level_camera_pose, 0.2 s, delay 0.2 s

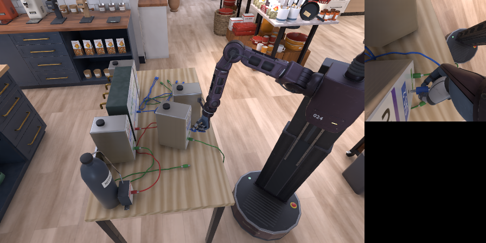R 67 834 755, -75 52 -42, 48 86 20, 4, tips 9 28 104, 14 51 106, 6 38 52, -9 36 47, -18 35 43. Base. Camera 1830, 0 71 70, 100 0 0
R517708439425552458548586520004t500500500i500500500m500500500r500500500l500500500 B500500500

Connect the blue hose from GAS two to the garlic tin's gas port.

R517708439425552458548586520000t505514496i501485495l501500500
